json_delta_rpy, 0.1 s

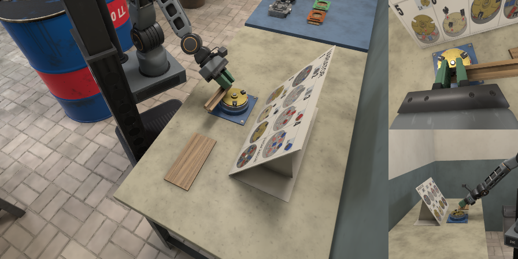R 181 -430 113, 33 -74 -59, -91 -41 0, 15. Base. Camera -248 -947 706, 28 54 -79, 85 -53 -5

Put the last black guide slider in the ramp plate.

{"arm": {"position": {"x": -9.2, "y": -15.6, "z": -0.2}, "rotation": {"roll": -1.2, "pitch": -0.8, "yaw": 0.4}, "grip": 0.00}}
